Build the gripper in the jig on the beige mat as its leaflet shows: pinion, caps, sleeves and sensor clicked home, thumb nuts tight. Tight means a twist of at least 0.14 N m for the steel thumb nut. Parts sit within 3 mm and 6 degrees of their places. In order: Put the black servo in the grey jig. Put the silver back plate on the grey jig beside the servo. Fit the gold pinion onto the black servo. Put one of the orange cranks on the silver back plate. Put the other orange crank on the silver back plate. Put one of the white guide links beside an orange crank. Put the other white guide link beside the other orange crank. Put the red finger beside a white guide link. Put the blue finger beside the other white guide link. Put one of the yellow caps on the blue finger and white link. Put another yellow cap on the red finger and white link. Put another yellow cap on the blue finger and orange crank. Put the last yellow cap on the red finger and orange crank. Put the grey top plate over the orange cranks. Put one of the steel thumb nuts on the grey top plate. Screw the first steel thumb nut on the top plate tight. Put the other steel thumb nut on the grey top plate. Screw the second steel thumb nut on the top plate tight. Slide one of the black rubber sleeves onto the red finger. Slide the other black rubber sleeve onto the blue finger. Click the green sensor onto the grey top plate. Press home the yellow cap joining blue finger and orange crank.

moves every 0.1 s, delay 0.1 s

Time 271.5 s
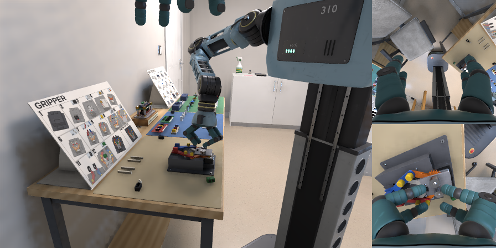C520 R513584423490598483588500453025t519479610i519520610m481520609r481480609e517502504 L495490323500600500450500587111t519566631i519434631m481434631r481566631e568457316

R462497548504494498500
R456499555506492498500
R454499557507491497500
R453498558507490497500
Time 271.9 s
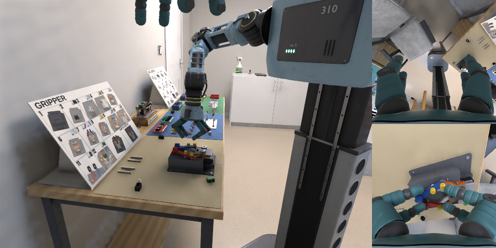C520 R502583437493599486591500458031t519477610i519524609m481523609r481477609e522491510 L495490323500600500450500587111t519566631i519434631m481434631r481566631e568457316

R453498558508489498500
R453498558508489498500
R454500558507490499500
R456505556506492499500
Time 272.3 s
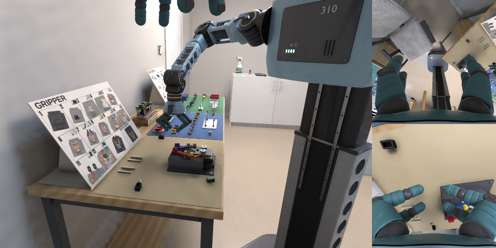C520 R485583457498600494595500470031t519477610i519524609m481523609r481477609e525485512 L495490323500600500450500587111t519566631i519434631m481434631r481566631e568457316

R460513551505494500500
R472525536504496500500
R486535521
R496534508
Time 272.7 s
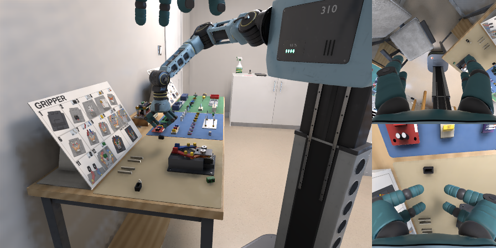C520 R470588476500600499598499478031t519477610i519524609m481523609r481477609e522489510 L495490323500600500450500587111t519566631i519434631m481434631r481566631e568457316

R500525501501499501500
R502513499
hold
hold
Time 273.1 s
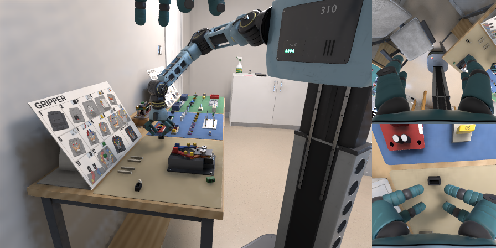C520 R470596477500600500598500479031t519477610i519524609m481523609r481477609e521493509 L495490323500600500450500587111t519566631i519434631m481434631r481566631e568457316

hold
R501500500
hold
hold
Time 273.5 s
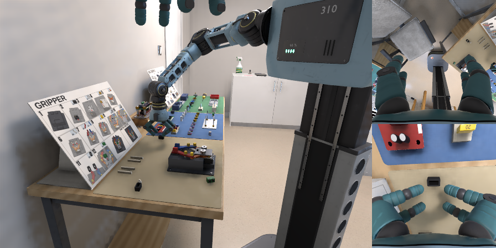C520 R470597477500600500598500479031t519477610i519524609m481523609r481477609e521493509 L495490323500600500450500587111t519566631i519434631m481434631r481566631e568457316

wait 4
R502498499
hold
hold
hold
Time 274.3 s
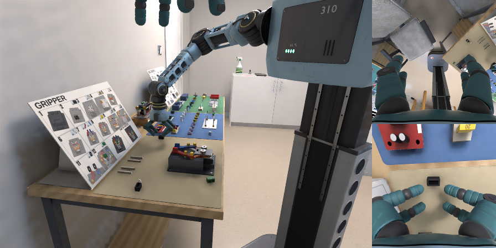C520 R470597477500600500598500479031t519477610i519524609m481523609r481477609e521493509 L495490323500600500450500587111t519566631i519434631m481434631r481566631e568457316

R501502500
R501506500
R501510500
R501512500
R501511500
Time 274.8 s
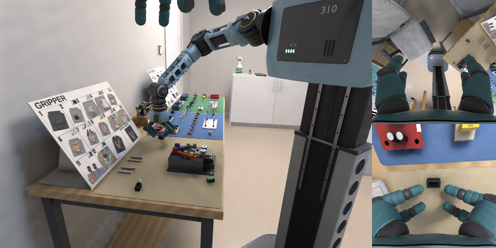C520 R470599477500600500598500479031t519477610i519524609m481523609r481477609e521494508 L495490323500600500450500587111t519566631i519434631m481434631r481566631e568457316

R501509501t500506499i500494500m500495500r500505500
R501506500i500490500
R501503500i500495501m500495500r500505500
Rt500501500i500501500m500495500r500505500
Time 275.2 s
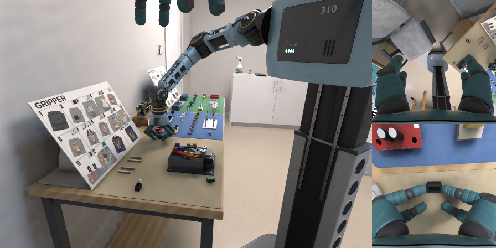C520 R470602477500600500598500479022t519481609i519519609m481520609r481480609e520497507 L495490323500600500450500587111t519566631i519434631m481434631r481566631e568457316

Ri500501500m500495500r500505500
Rt500501499i500497498m500499499r500501499
Rt500503498i500493497m500498497r500502497
Rt500504498i500492496m500497497r500503497
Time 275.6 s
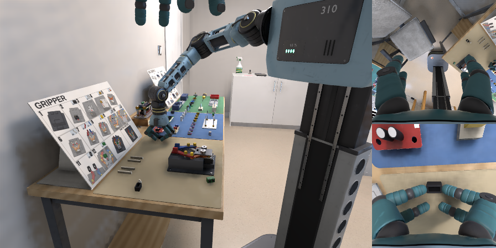C520 R470602477500600500598500479021t519481609i519519609m481516608r481484608e520497507 L495490323500600500450500587111t519566631i519434631m481434631r481566631e568457316

hold
Ri500493497
R501500500t500504498
hold
hold
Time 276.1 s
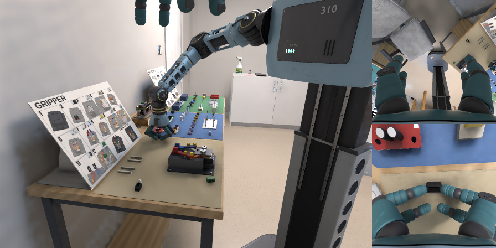C520 R470602477500600500598500479020t519482608i519518609m481513606r481487606e520497507 L495490323500600500450500587111t519566631i519434631m481434631r481566631e568457316

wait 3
R501499499
R501494499
R501488500
R502476500
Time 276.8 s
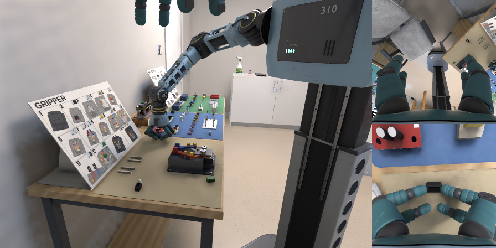C520 R470601477500600500598500479020t519482608i519518609m481513606r481487606e520496507 L495490323500600500450500587111t519566631i519434631m481434631r481566631e568457316

R503464498
R505453490
R508448480
R513460462
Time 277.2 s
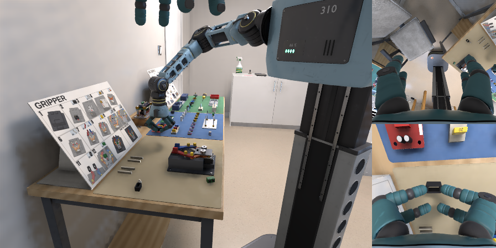C520 R470590476499600500598501479020t519482608i519518609m481513606r481487606e522490510 L495490323500600500450500587111t519566631i519434631m481434631r481566631e568457316

R519476446500499499500
R523491434500498499500
R524497429
R524499429500498500500e478528477
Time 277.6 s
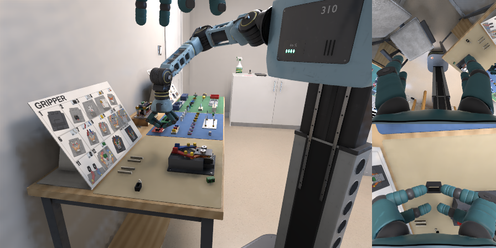C520 R477582455500600501598500480020t519482608i519518609m481513606r481487606e520492508 L495490323500600500450500587111t519566631i519434631m481434631r481566631e568457316

R524499429500498500500e477531472
R524499431500498500500e476531467
R524500433499498500500
R521501441
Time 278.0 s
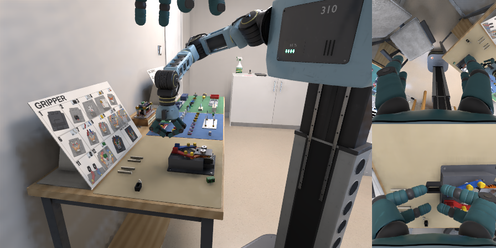C520 R484582434500600501598500482020t519482608i519518609m481513606r481487606e514500501 L495490323500600500450500587111t519566631i519434631m481434631r481566631e568457316

R518503451499499500500
R512507468
R507510484
hold
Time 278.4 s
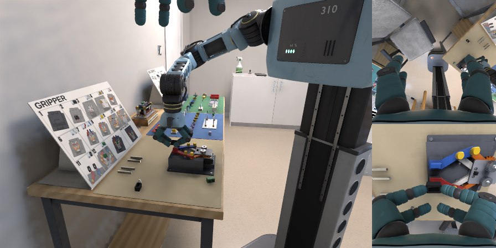C520 R489584418500600500599500483020t519482608i519518609m481513606r481487606e509509490 L495490323500600500450500587111t519566631i519434631m481434631r481566631e568457316

R502504499
hold
hold
hold
R501499500
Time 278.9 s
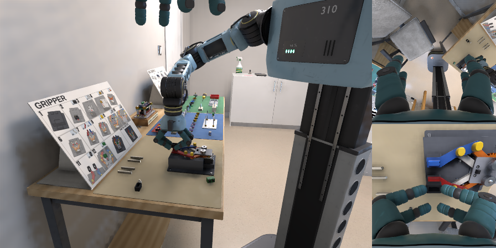C520 R489585418500600500599500483020t519482608i519518609m481513606r481487606e509510489 L495490323500600500450500587111t519566631i519434631m481434631r481566631e568457316

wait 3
R502499500
R502500500
R502501500
R501503500
R501503500
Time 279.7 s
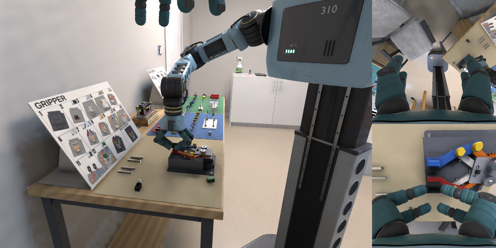C520 R489585418500600500599500483020t519482608i519518609m481513606r481487606e509510489 L495490323500600500450500587111t519566631i519434631m481434631r481566631e568457316

hold
hold
hold
R501502500
R501504500
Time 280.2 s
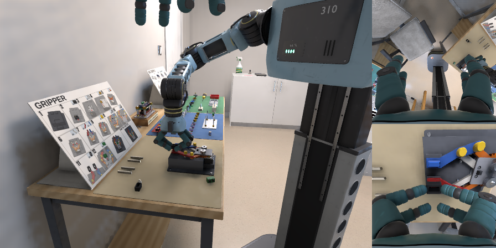C520 R489586418500600500599500483020t519482608i519518609m481513606r481487606e509510489 L495490323500600500450500587111t519566631i519434631m481434631r481566631e568457316

R501506500
R501506500
R501506500
R502505500
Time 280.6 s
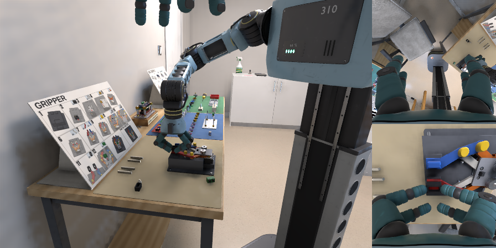C520 R489588418500600500599500483020t519482608i519518609m481513606r481487606e509511489 L495490323500600500450500587111t519566631i519434631m481434631r481566631e568457316

R502503500
hold
R501499500
R501496500
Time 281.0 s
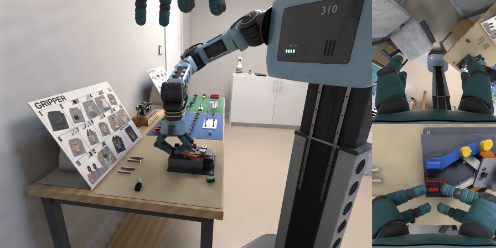C520 R489589418500600500599500483020t519482608i519518609m481513606r481487606e509511489 L495490323500600500450500587111t519566631i519434631m481434631r481566631e568457316

hold
hold
hold
hold
hold
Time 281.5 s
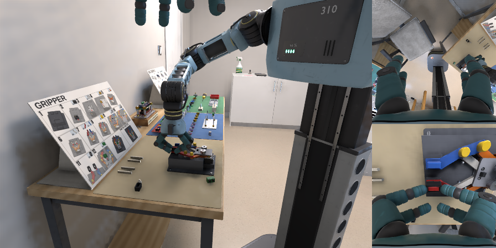C520 R489588418500600500599500483020t519482608i519518609m481513606r481487606e509511489 L495490323500600500450500587111t519566631i519434631m481434631r481566631e568457316

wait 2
R501499500499500500500
R501499500497501499500
R501500500
Rt500503499i500494497
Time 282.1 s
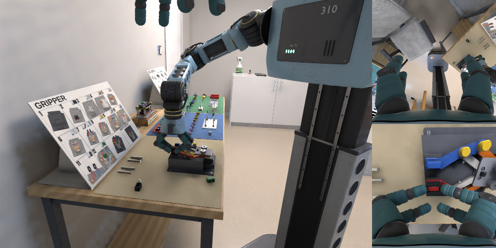C520 R489588418501600498598499483020t519482608i519518609m481513606r481487606e509511490 L495490323500600500450500587111t519566631i519434631m481434631r481566631e568457316

R502500499499500500500t500501500i500498499
R502498499t500499500i500501500m500501500r500499500
Rt500497500i500503500m500503500r500497500
Rt500496499i500504499m500505500r500495500
